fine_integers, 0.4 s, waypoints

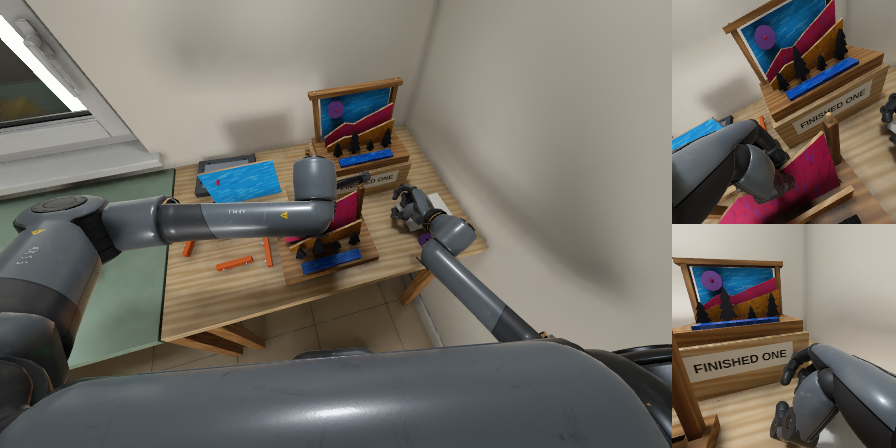R 548 -210 47, 40 57 -72, 91 -37 20, 11, tips 18 27 108, 26 65 109, 6 44 75, -13 41 66. L 499 -21 122, -9 -21 -97, -96 -25 14, 1, tips 16 -37 123, 24 -54 125, 6 -54 124, -14 -43 56. Base. Head -4 57. Camera 120 -5 637, 54 -4 -84, -8 -100 0
54834,-21042,4749,-21807,-15949,-10343,1087,1754,2710,10782,2564,6540,10901,560,4355,7456,-1315,4067,6625,49890,-2087,12160,23219,-17718,813,52,1615,-3673,12327,2405,-5352,12497,560,-5399,12418,-1354,-4267,5641,0,0,0,-756,10034

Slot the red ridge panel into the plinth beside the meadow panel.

54869,-20999,4738,-21833,-15898,-10322,1092,1746,2703,10782,2597,6636,10906,560,4373,7427,-1335,4065,6635,49890,-2087,11760,23234,-17708,817,0,1952,-5713,11500,2312,-4234,12024,560,-4454,11914,-1344,-4272,5633,12,0,-8,-758,10034
